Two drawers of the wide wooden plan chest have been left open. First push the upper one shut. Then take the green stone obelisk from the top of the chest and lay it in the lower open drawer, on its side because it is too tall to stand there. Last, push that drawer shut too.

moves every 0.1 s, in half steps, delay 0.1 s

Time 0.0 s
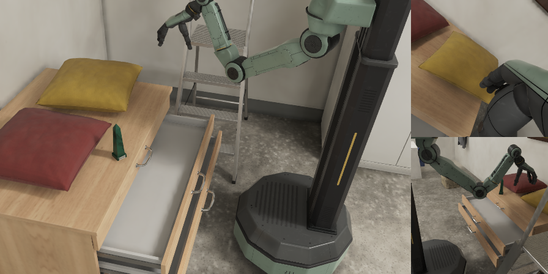C538 R471707687500600500402500520115t519487648i527625649m505626650r484626645e543718654

hold
R500504500
R500516500e500516500
R500532500e500534500
R500546500e501544498
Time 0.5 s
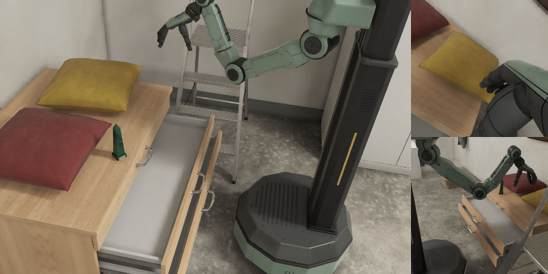C538 R472710687500600500402500520115t519487648i527625649m505626650r484626645e544720654

R500550500e504546497
R500544500e503544499
R500540500e500542500
R500540500e500542500
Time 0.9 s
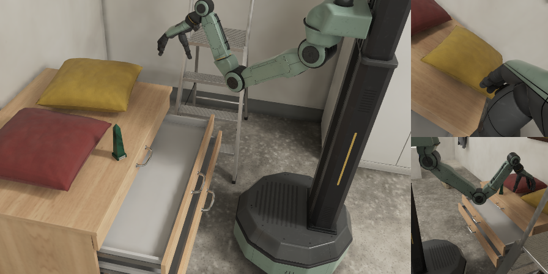C538 R472720687500600500402500520115t519487648i527625649m505626650r484626645e544730653

R500542500e500542500
R500540500e500540500
R500538500e500538500
R500528500e496532503
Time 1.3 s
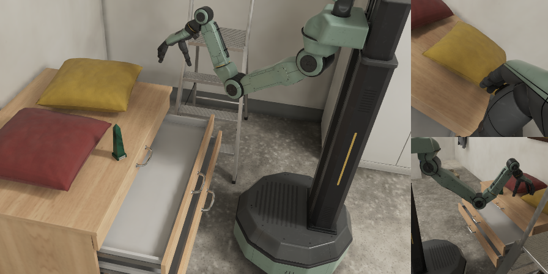C538 R472730687500600500402500520115t519487648i527625649m505626650r484626645e544739654

R501514498e494520504
hold
hold
R500500500
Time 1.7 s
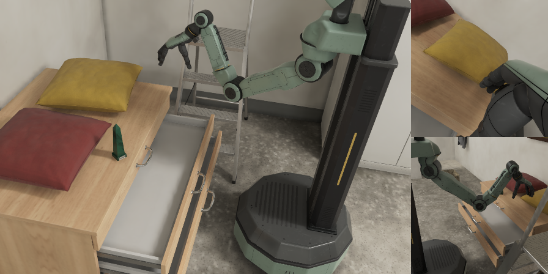C538 R472732687500600500402500520115t519487648i527625649m505626650r484626645e543744654

hold
R500502500t500501500i500499500m500499500r500499500
R512514497t500504501i500496501m500496500r500496500
R528530491501500503500t500507501i500493501m500492500r500492500
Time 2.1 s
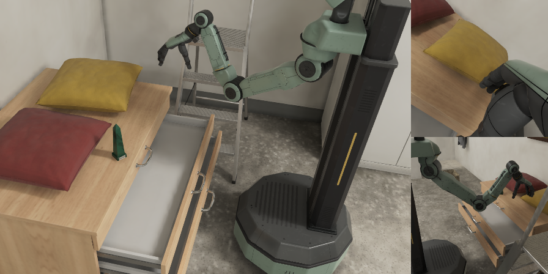C538 R472733686500600500402500520115t519488648i527624649m505625650r484625645e543743654

R546550487500500504500t500509501i500491501m500490500r500490500
R561564483500500504500t500511500i500490500m500489500r500490500
R569574482502500505500t500511500i500490500m500489500r500490500
R569576480502500505500t500510500i500490500m500489500r500489500
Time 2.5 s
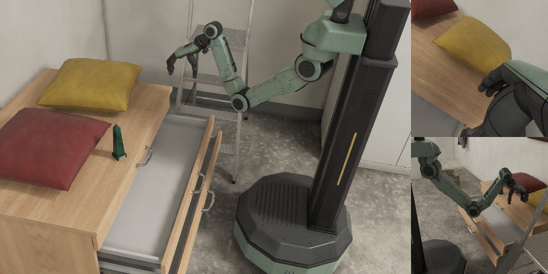C538 R483744683496600501402496520093t520500649i527612650m505613650r484613645e553755650

R571576481500500504500t500510500i500490500m500489500r500489500
R569576480500500504500t500511500i500490500m500490500r500489500
R569576480500500504500t500503500i500497500m500495500r500495500
R570576478500498504500t500503500i500497500m500496500r500497500
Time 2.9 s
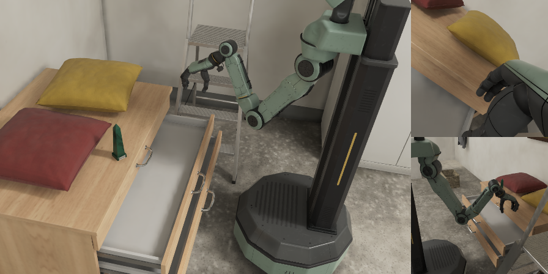C538 R498761679492600502403491521067t520513649i527599650m505599650r484599645e571770639

R570576478500500504500t500500499i500500499m500499500
R571576481500500504500t500510499i500494499m500497499
R571576481502500505500t500501500i500499500m500499500r500499500
R571576481501500507500t500500501
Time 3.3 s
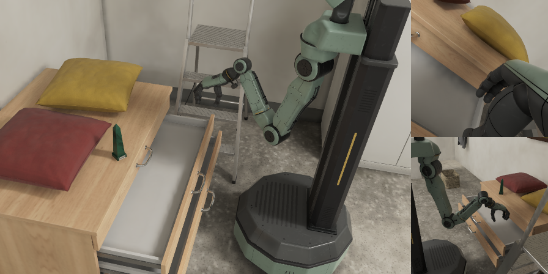C538 R514778674487599503403487520059t520518648i527596650m505596649r484598645e591781624

R569576480i500501500
R569576480500500504500t500499500
R564580482502500505500
R557586483502500505500
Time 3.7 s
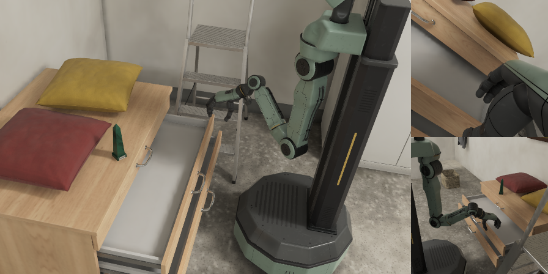C538 R527792670483598503404483520062t520515649i527597650m505596650r484597645e608784605

R543594485
R530600488500500500500
R515598492500500500500
R503592495
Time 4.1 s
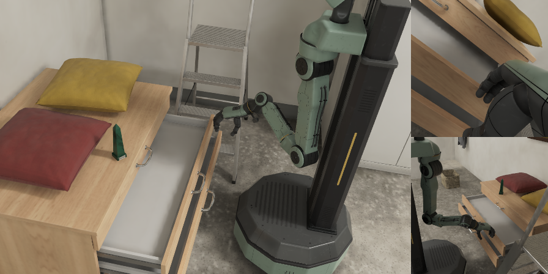C538 R537816666480598504404480520062t520515649i527596650m505596650r484597645e616783589

R497572496
R496550498
R498526499
hold
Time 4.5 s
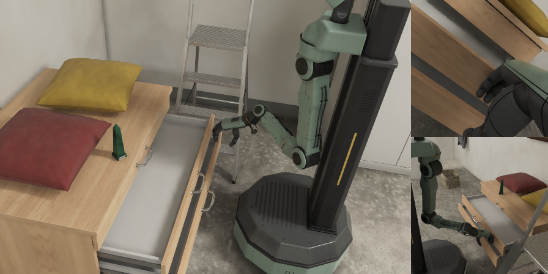C538 R536830666480598504404480520062t520515649i527597650m505596650r484597645e618782587

hold
hold
R479498501
R461498503
R448498506
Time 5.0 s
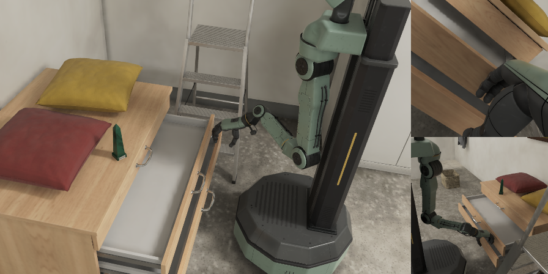C538 R535830666480598504404480520062t519515649i527596650m505596650r484597645e618782587

R438498510m500504500
R413500516m500511500
R393500520m500514500
R383500522m500516500
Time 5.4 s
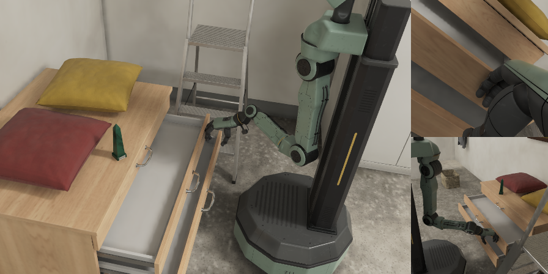C538 R523830668478597505405477521057t520515649i527597650m505586649r484597645e616783595

R385500523m500517500
R388498522m501517500
R388496522m501515499
R388494522m501514499
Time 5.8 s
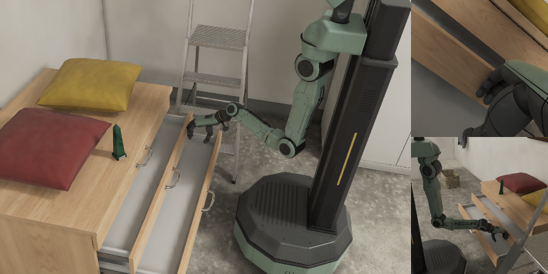C538 R500830673479598504405478521061t520515649i527597650m505594650r484597645e604784609

R393494520m501514499
R410494517
R430492513
R444492511
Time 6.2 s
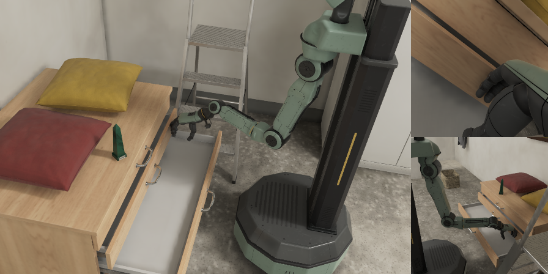C538 R480831677479598504405479521063t520515649i527597650m505599650r484597645e589781620

R451492510m501509500
R454492509
R459492507m501508499
R469494505m501510499
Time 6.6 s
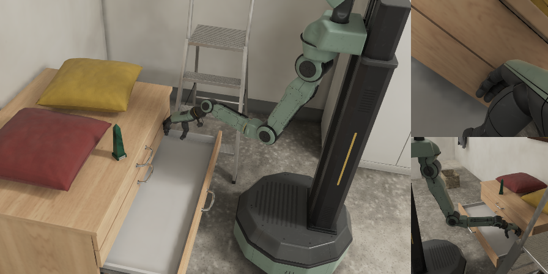C538 R471831679479598504405478521062t520515649i527597650m505597650r484597645e583779624

R473494505m501514499
Rm501517499
Rm500519499
R479492501498496490500m500521499
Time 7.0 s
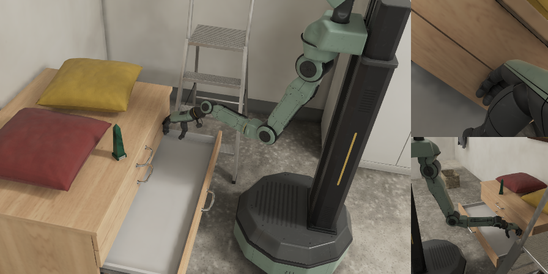C538 R470830679476597505406475522059t520515649i527597650m505590650r484597645e583779623

R488482488493496492500m500522499
R500466471485498495500m501523499
R515448450478502500500m502520498
R526440435471504504500
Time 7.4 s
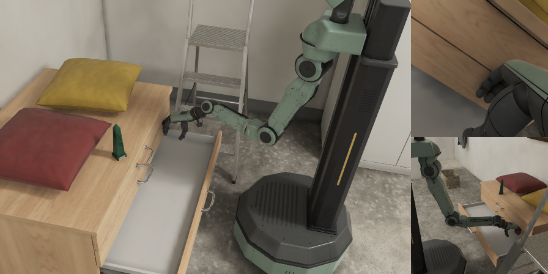C538 R471828675475597499406476524065t520515649i527597650m504602650r484597645e584780622

R528438427468504507500m501500500
R517434426466506510500m499487501
R502432426465508512500m499485502
R491430425465508512500m499488501
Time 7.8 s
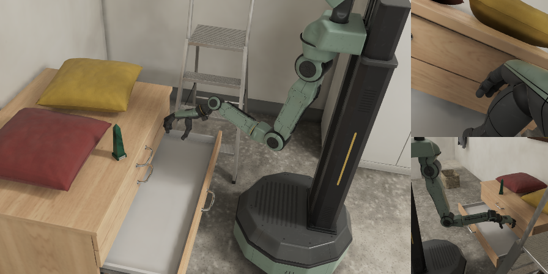C538 R475814659467592480409475534068t520515649i527597650m506609649r484597645e592782616

R484428426465508512500
R480430426465508512500
R480430426467508513500
R480430426467508513500
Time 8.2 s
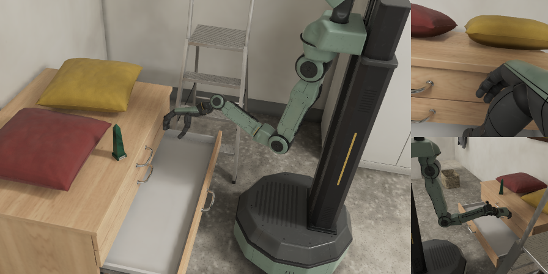C538 R471798642456581460415477546063t520515649i527597650m505597650r484597645e595783612

R480430426467508513500
R480432426467508513500
R479436428467508513500
R473438427467508513500
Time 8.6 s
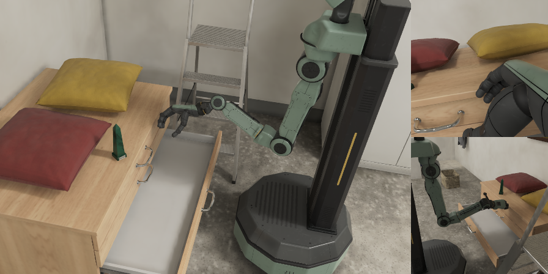C538 R466782625446565446420481557063t520515649i527597650m505597650r484597645e597783610

R463444429467508513500
R453454431467508513500
R442464435467508513500
R433474437469508514500
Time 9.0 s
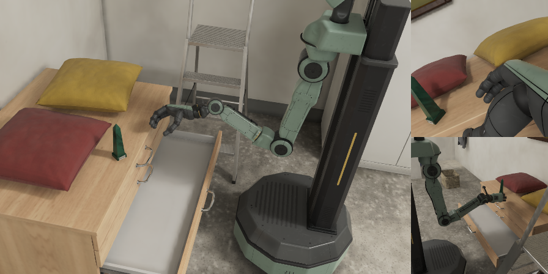C538 R458768609437544436426489566063t520515649i527597650m505597650r484597645e595783608

R427484443472508513500
R428492452473508509500
R441498465479506508500
R459500478487506505500
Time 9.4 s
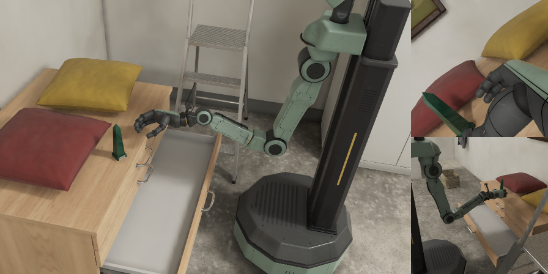C538 R442763596430524433430497572062t520515649i527597650m505597650r484597645e585781607

R480500491495504502500
R495500497
hold
hold
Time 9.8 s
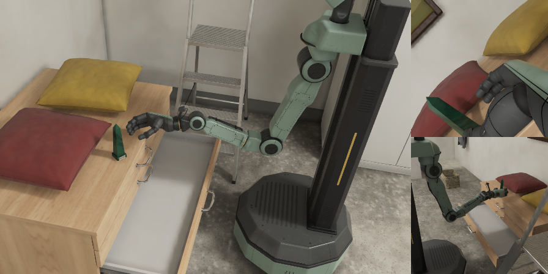C538 R436763593428518433432500573062t520515649i527597650m505597650r484597645e581780606

hold
R487504490t500501500i500498500m500498500r500498500
R472508475t500504500i500495500m500495500r500495500
R459510465m500495500r500495500
R455512459500498500500t500504500i500495500m500495500r500495500
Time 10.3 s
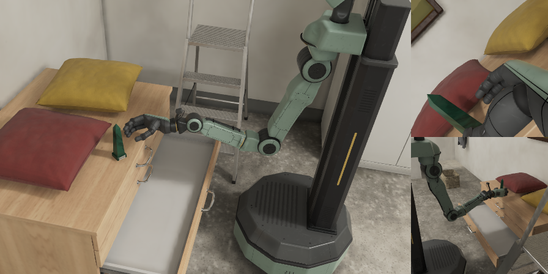C538 R432764589428518433432500573057t520517649i527593650m505593650r484594645e579780605

R457510460t500504500i500495500m500495500r500495500
R464508465t500504500i500495500m500495500r500495500
R471506473t500504500i500496500m500495500r500495500
R479504479t500504500i500496500m500495500r500495500
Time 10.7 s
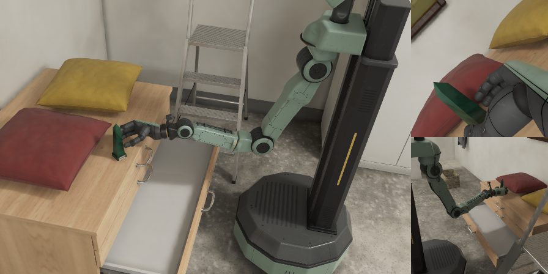C538 R424766582428517432431500573048t520521649i527588650m505588650r484589646e570777603

R489504490t500504500i500496500m500495500r500495500
R496502498t500504500i500496500m500495500r500495500
R500500500t500504500i500496500m500495500r500495500
Rt500505500i500496500m500495500r500495500
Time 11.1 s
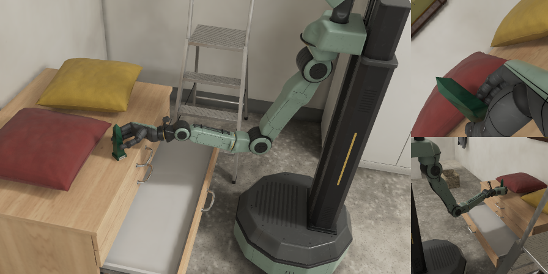C538 R421767579428518433431500573036t520527649i527582650m505581650r484582646e568775602

Rt499505500i500496500m500495500r500495500
Rt499505500i500496500m500500499r500499500
Rt500505500i500496500m500501500r500501500
Rt500500499i500496500
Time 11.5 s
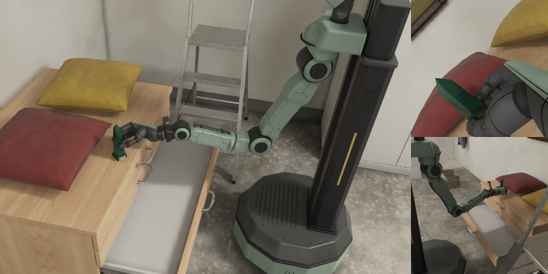C538 R421767579428518433431500573028t519531649i527578650m505577650r484578646e568775602

Rt500502499i501500500r500499500
R500498500t501513497i500494498m500496499r500498499
R500486500t502525493i500488496m500493497r500496499
R502472501t503532489i499483494m500491496r500495498
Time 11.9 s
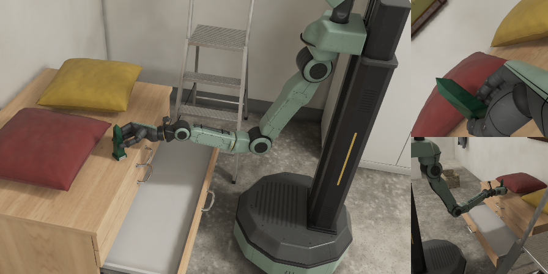C538 R421767579428518433431500573025t519533648i527576650m505578650r484578645e568776602

R509458500
R517454497i499483494
R517462497t503530490
R512472497i500482494
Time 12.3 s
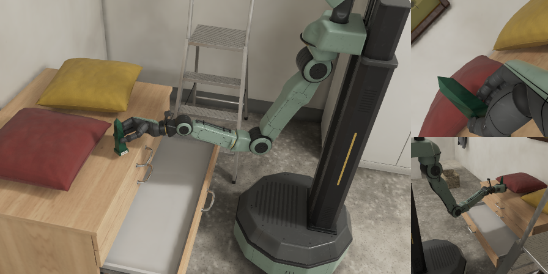C538 R423759579428518433432500573023t519535648i527576650m505577649r484577645e568776602

hold
R503494499
hold
hold
R519496498506498496500
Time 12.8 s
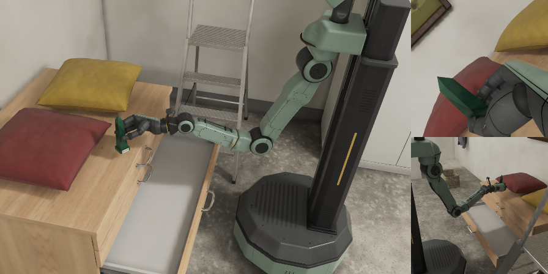C538 R424757578428518433432500573023t519535648i527576650m505577649r484577645e569776602

R539492497515496492500
R558488494523492489500
R571488492528490487500
R576488490532488484500
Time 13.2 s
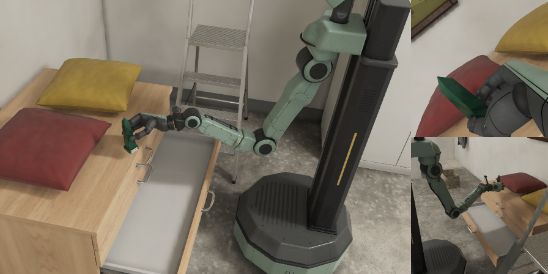C538 R434756578433532433429496570023t520535648i527576650m505577649r484577645e573778602

R579490489533488482500
R576492490533488482500
R571500492533488482500
R564510491533488482500
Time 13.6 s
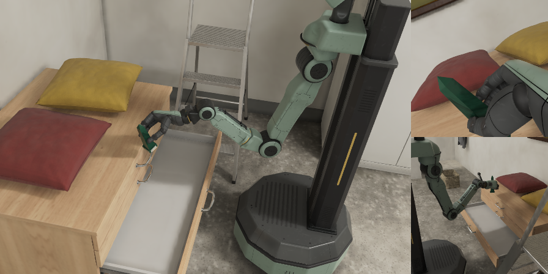C538 R451755575443555439422489562023t520535648i527576650m505577649r484577645e578779601

R558520490533488482500
R552530494533488482500
R545540495531486482500
R537550496531488482500
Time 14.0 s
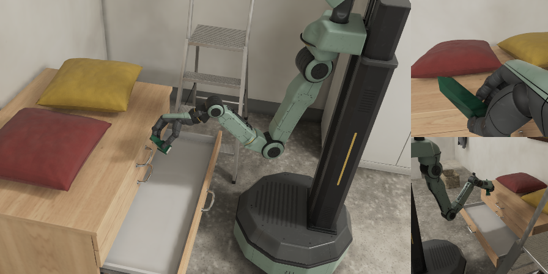C538 R464762574457576451416486553023t520535648i527576650m505577649r484577645e581780600

R531558495533488482500
R524570496533488482500
R519578498533488482500
R513586500533490482500
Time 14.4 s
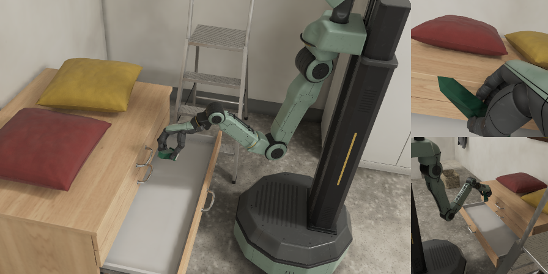C538 R470775574470589466411486543023t520535648i527576650m505577649r484577645e584781599

R509592500533490482500
R506594501533488482500
R507594499532488484500
R507594499532490484500
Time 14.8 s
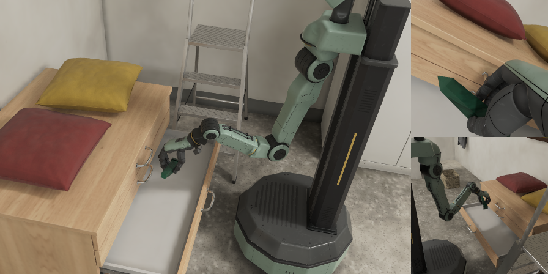C538 R473796575485598488406490532023t520535648i527576650m505577649r484577645e586781598

R507596499532490484500
R505598498529490485500t501529490i499481493m501492497r501497499
R505600498527492486500
R505598498520494490500
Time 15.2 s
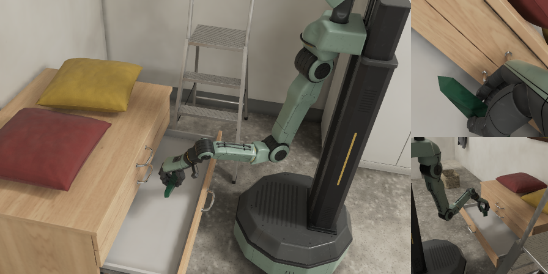C538 R475821576499599513402496522023t520535648i527576650m505577649r484577645e586781596

R504596497515494492500
R503592499512496494500
R500584500
R500562500502498501500
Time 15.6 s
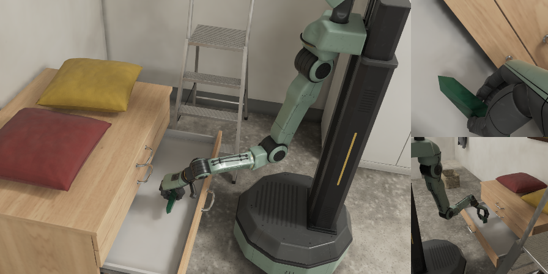C538 R476843576505597524402500518023t520535648i526576650m505577649r484577645e583780594

R500540500
R501526498500500500500
R500520500
R500510500
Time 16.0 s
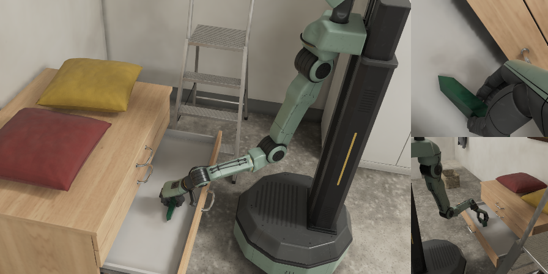C538 R476852576505597525401500517023t520535648i526576650m505577649r484577645e582780594

hold
hold
R500500500t500522493i500486495m501494498r500498500
Rt500508498i500495498m500498499r500499500
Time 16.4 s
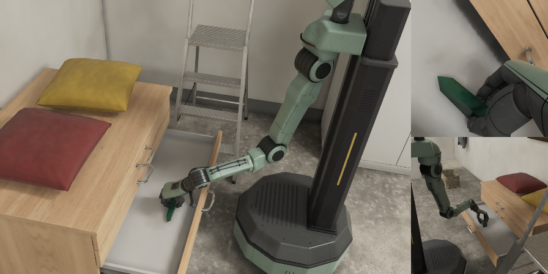C538 R476853576504597525401500517023t520535648i526576650m505577649r484577645e582780593

R502498501t500499500i500501500m500501500r500501500
R502496501
Rt500499500
R500492500i500501500m500501500r500501500
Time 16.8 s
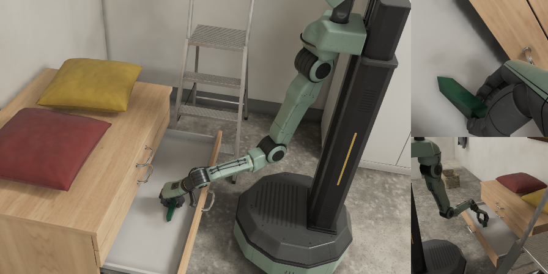C538 R476853576504597525401500517027t520532648i527578650m505579650r484579645e582780593

R500476500499500502500t500498500i500503500m500503500r500503500
R500454500t500494500i500507500m500507500r500507500
R502434501498500504500t500489500i500509500m500509500r500510500
R505422498496500505500t500489500i500511500m500511500r500511500
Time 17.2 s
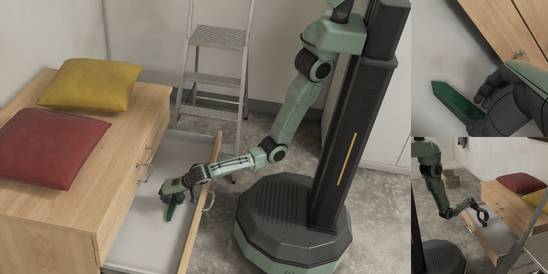C538 R476845576503597524401499517036t520528649i527583650m505584650r484584645e583780594

R523422489496500505500t500490500i501511500m500511500r500511500
R543432479495500506500t500493500i501508500r500508500
R567458466491500509500
R585484456491500509500
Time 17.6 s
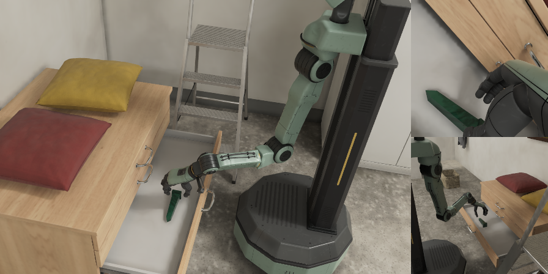C538 R482829572497598520402494517060t520517649i527596650m505596650r484597645e590782596

R593500454491502509500
R594506452491502509500
R594506452491500509500
R593508454489500508500
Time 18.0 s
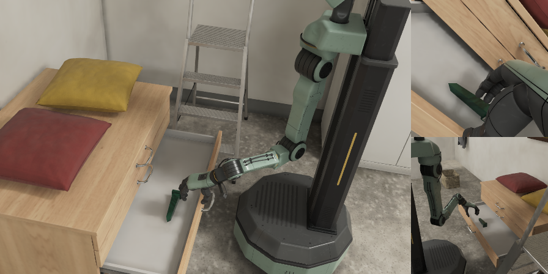C538 R502829561489598514403487518062t520516649i528596650m505597650r484597645e606784603

R591516453489500508500
R587526453491500509500
R572550457492500507500
R553576463493500506500
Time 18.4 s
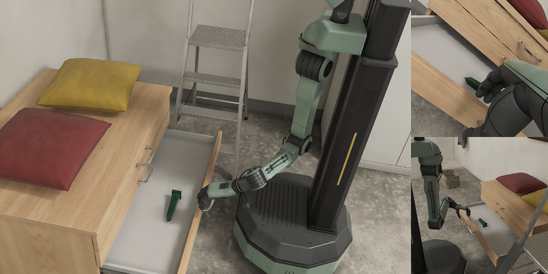C538 R521833551481598507404480520062t520516649i528596650m505597650r484597645e614784612

R528590474
R506586483
R498566490
R498546495
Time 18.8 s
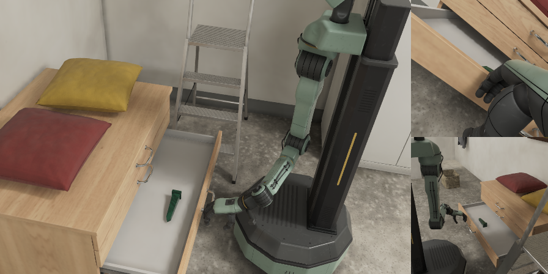C538 R525851546479598505404479520062t520516649i528596650m505597650r484597645e613784612

R499522497
hold
hold
hold
R480500504
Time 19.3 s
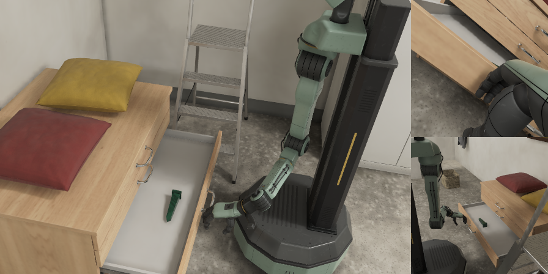C538 R525855545480598505404479520062t520516649i528596650m505597650r484597645e612784610

R461500508
R449500509
R439498511
R413500514m500508500
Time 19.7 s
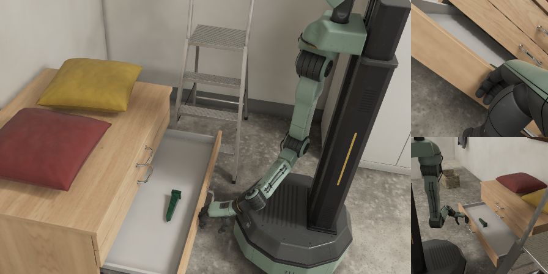C538 R519855546479598505404479520058t520516649i528596650m505590650r484597645e611784608

R396502519497498496500m500512500
R386500521m500514500
R385500523m500514500
R389498520m500513500
